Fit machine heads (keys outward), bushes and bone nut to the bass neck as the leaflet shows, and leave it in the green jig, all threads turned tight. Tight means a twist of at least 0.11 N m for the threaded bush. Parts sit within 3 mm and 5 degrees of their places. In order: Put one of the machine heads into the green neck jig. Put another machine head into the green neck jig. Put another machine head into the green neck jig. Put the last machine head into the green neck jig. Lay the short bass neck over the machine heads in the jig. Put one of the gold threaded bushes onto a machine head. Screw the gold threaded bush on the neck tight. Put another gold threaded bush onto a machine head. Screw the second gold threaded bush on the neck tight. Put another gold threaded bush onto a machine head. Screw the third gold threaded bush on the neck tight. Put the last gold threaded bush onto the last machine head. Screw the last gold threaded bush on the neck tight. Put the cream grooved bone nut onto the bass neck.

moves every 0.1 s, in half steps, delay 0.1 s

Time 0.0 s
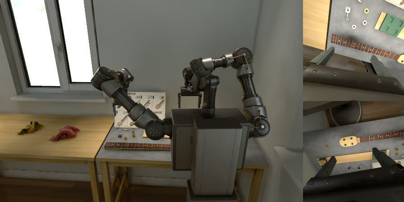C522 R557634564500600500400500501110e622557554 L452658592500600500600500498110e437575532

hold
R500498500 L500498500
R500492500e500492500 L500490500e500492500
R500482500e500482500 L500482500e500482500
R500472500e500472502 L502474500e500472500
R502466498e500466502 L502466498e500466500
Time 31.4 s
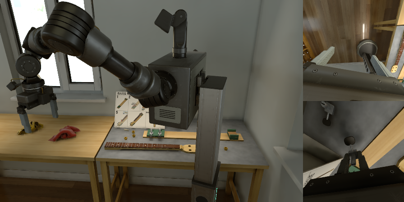C522 R540695641500600500578500437025e578578656 L402587430500600500539500592110e452504393

R407500453500440500500
R411502454500440500500
R418510455500444500500e416538504
R431520464500454500500e421534499
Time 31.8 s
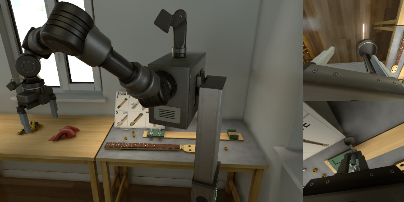C522 R523695632500600500596500472025e566585657 L401587430500600500539500592110e452504393

R455540478500472500500
R478556488500484500500
R493552495
R500534498
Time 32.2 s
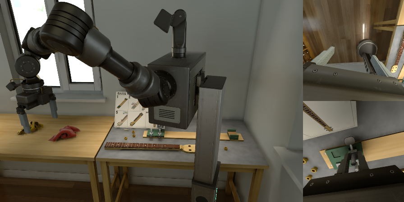C522 R515704628501600500600499491025e553593656 L401587430500600500539500592110e451504393

hold
R502504498
hold
hold
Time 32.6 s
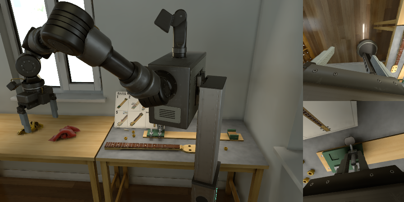C522 R515707628500600500600500490025e552595655 L402587430500600500539500592110e451504393

R496506499
R496514499
R498516500
R500512502
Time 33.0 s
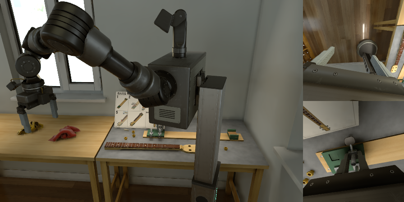C522 R514709628500600500600500490025e551596655 L401587430500600500539500592110e451504393

R500508500
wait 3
R500502500500500500513
hold
hold
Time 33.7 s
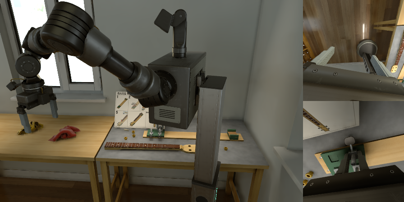C522 R514710628500600500600500490025e551597654 L402587430500600500539500592110e451504393

hold
hold
hold
hold
hold
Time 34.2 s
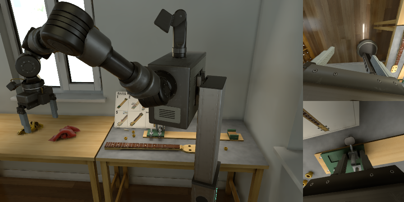C522 R514711628500600500600500490038e551597654 L401587430500600500539500592110e451504393

R500492500
R500480500
R502460500500498500500
R508438501500496500500
R525436510500486500500
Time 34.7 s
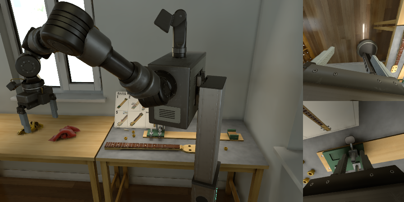C522 R514707628500600500600500491038e552595655 L401587430500600500539500592110e451504393

R551452521500468500500
R576472531500450500503
R591486540500438500500
R597494549500430500500
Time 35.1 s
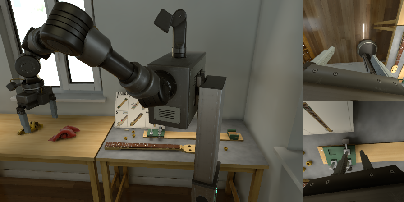C522 R524696632500600500599500512038e564586657 L401587430500600500539500592110e451504393

R598496554500428500500
R594496557500426500500
R589496560500424500500
R581498569500424500503
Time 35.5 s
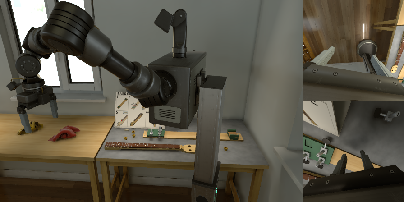C522 R544695643500600500580500560041e580576656 L402587430500600500539500592110e451504393

R572502577500422500500
R558504587500422500500
R539506594500424500500
R522508593500430500500
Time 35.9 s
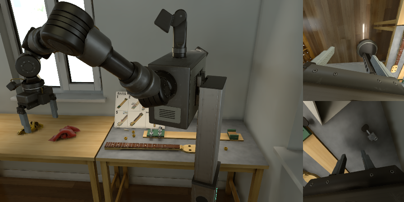C522 R559695658500600500536500593044e587570654 L402587430500600500539500592110e451504393

R506514580500442500500
R500520557502460500503
R497526528502480500500
R501522508
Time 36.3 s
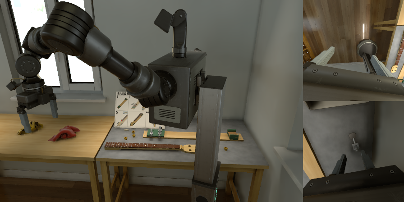C522 R562698675500600499495501600047e584573655 L401587430500600500539500592110e452504393

R500512502500498500500
hold
hold
hold
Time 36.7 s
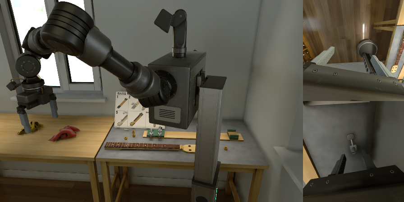C522 R562701676500600500491500600047e582576655 L402587430500600500539500592110e451504393

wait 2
R500512500
R500526500
R500548500e467532504
R498562500e459546503
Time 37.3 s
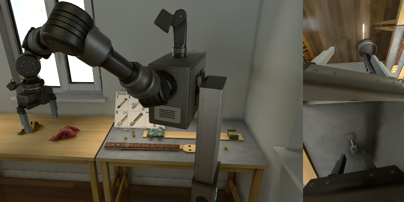C522 R562704676500600500491500600047e581578655 L402587430500600500539500592110e451504393

R496556501
R500538498
R500518500
hold
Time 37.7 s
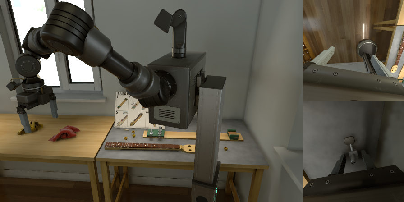C522 R561715676500600499491501600047e574587655 L401587430500600500539500592110e452504393

hold
R500498500500500500460
R500500500500500500460
R500500500500500500460
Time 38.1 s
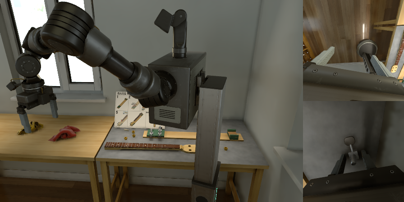C522 R561715676500600500491500600047e573587655 L402587430500600500539500592110e452504393

R500500500500500500460
R500500500500500500470
hold
hold
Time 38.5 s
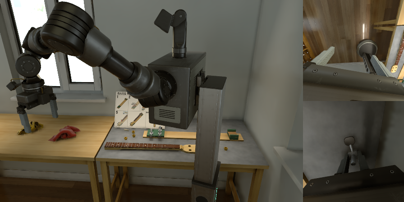C522 R561715676500600500491500600025e573587655 L402587430500600500539500592110e452504393

hold
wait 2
R500486500
R500470500
R500446500
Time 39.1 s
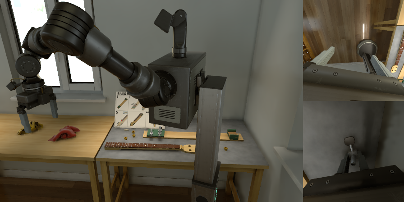C522 R561714676500600500491500600025e574587655 L401587430500600500539500592110e452504393

R501426496500502500500
R499418480500514500500
R497424457500528500500
R490450431500548500500
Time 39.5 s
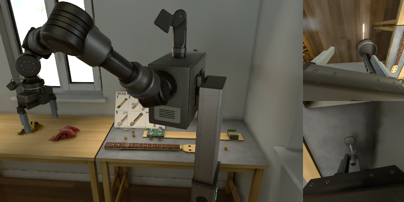C522 R561699674500600500498500600025e582575655 L401587430500600500539500592110e452504393

R481474409498562500500
R461488406498570500500
R444490411500572500500
R426492422500568500500
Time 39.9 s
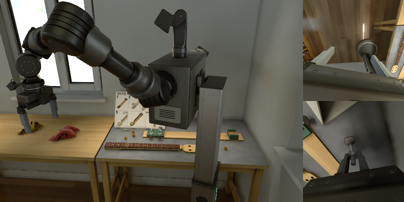C522 R556693656500600500542500591025e588569653 L402587430500600500539500592110e452504393

R416494433498564500500
R404498443498564500500
R401500452500562500500
R398504458500562500500e414542514
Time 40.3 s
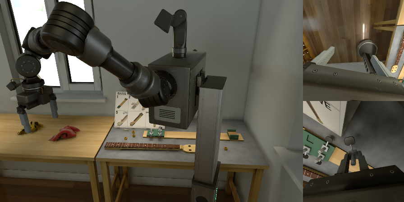C522 R537692642500600500579500561025e579575656 L402587430500600500539500592110e452504393

R397508460500564500500
R397508464500562500500
R399510464500560500500
R402512469500554500500
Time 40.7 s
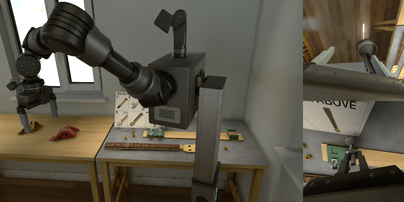C522 R516694634500600500598500521025e561584658 L401587430500600500539500592110e452504393

R413518475500544500500
R438540483500530500500
R463560490500518500500
R487556496
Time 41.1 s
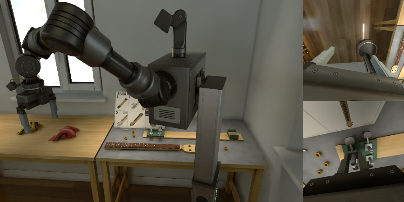C522 R499702629500600500600500492025e542596654 L401587430500600500539500592110e452504393

R498538500
R504518501
hold
hold
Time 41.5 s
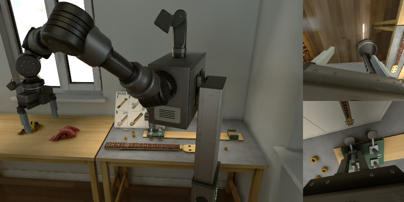C522 R499707629500600500600500491025e540599653 L402587430500600500539500592110e452504393

hold
R496506501500502500500
R496514501
R498516500500502500500
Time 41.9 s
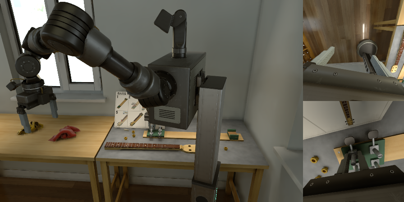C522 R498708629500600500600500490025e540599653 L401587430500600500539500592110e452504393

R500514500
hold
hold
hold
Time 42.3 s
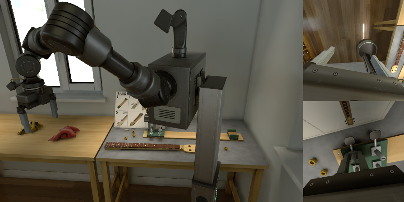C522 R498711629500600500599500490025e539601652 L401587430500600500539500592110e452504393

hold
R500500500500500500513
hold
hold
hold
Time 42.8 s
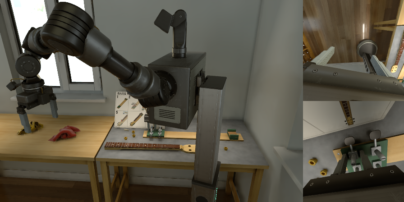C522 R498711629500600500599500490038e539601652 L401587430500600500539500592110e452504393

R500494500
R500482500
R500460498500498500500e504472511
R501436492500494500500e505460515
R500434476500478500506
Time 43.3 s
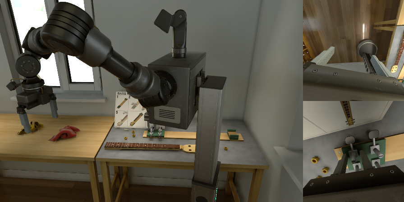C522 R498705629500600500600500491038e540595654 L401587430500600500539500592110e452504393

R503454450500456500500
R502476429500438500510
R502492417500428498500
R501498413500424498506
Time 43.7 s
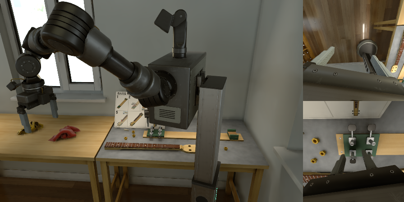C522 R499696618500600500597500525049e536595653 L402587430500600500539500592110e452504393

R501500413500424500500
R503500413498424500506e438522473
R503502411500422500500
R501500413500422500505
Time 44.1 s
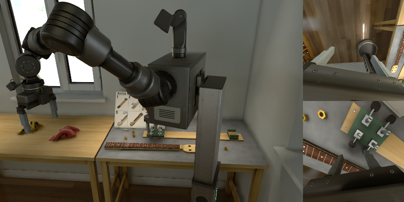C522 R499696599500600500568500573061e523600648 L401587430500600500539500592110e452504393

R503500413500424498500
R501508421500432500504
R501524433500442500500
R502534454500460500500
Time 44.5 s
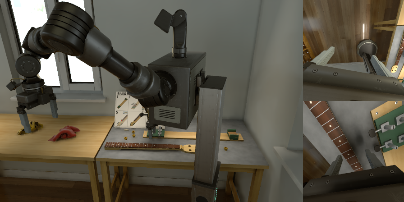C522 R499697582500600500522500598070e509608638 L401587430500600500539500592110e452504393

R502534478500480500500
R503526494
hold
R500502502
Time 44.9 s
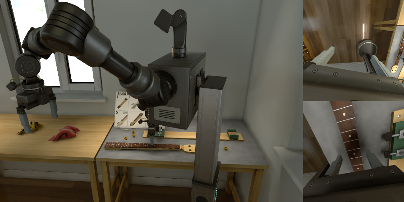C522 R499703577500600500508500600070e509612635 L401587430500600500539500592110e452504393

hold
hold
hold
R500510500
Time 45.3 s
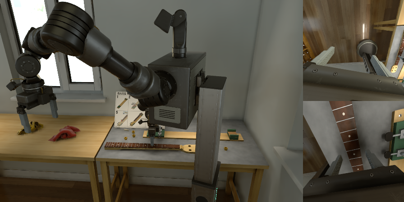C522 R499703577500600500508500600070e509612635 L401587430500600500539500592110e452504393

R500524500
R498540498
R498552498e512524490
R500546500500498500500e510518492
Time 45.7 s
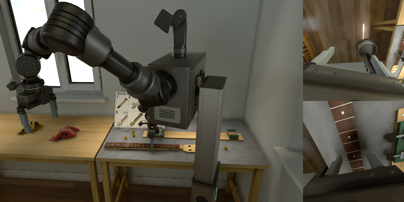C522 R499708577500600500508500600070e511615634 L402587430500600500539500592110e452504393

R502532502
R500514500
hold
R500500500
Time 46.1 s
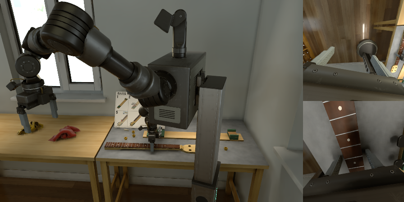C522 R499715577500600500507500600070e512618632 L401587430500600500539500592110e451504393

R500500500500500500460
R500500500500500500460
R500500500500500500460
R500500502500500500460
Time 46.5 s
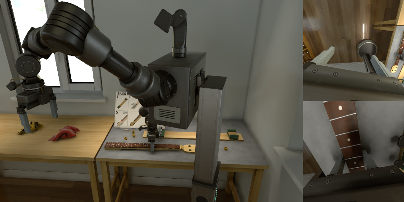C522 R499716577500600500507500600048e512618632 L401587430500600500539500592110e451504393

R500500500500500500490
R500500500500500500490
R500500500500500500490
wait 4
R500490500
R500480500
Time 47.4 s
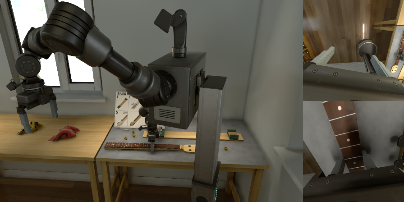C522 R499716577500600500507500600048e512618632 L401587430500600500539500592110e451504393

R498460500
R500442498
R498426500500500502500
R498424500
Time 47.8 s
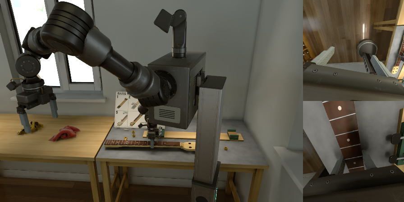C522 R499708577500600500508500600048e510614634 L401587430500600500539500592110e452504393

R486430500500506500500e459452505
R472442499500512500500e446444497
R455462502500518500500e454452494
R445480503500522500500e469470491
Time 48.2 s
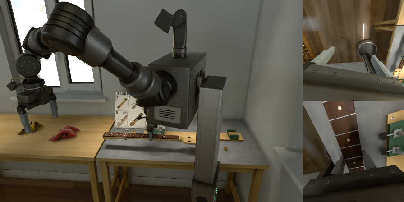C522 R496695578500600500514500599048e503605635 L402587430500600500539500592110e452504393

R437494503500526500500e477484490
R432496505500528502500e478486488
R433494501501530504500e476488486
R437494499502530502500e476492484
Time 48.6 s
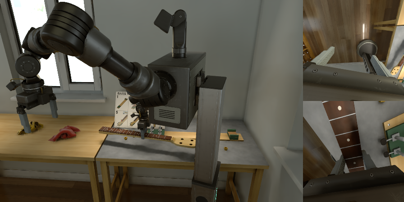C522 R482693578501600500535500594048e496600632 L401587430500600500539500592110e452504393

R442494496500530502500e477494482
R447494491500530502500e477496480
R451492488500530502500e477498478
R456494484502528502500e476500476
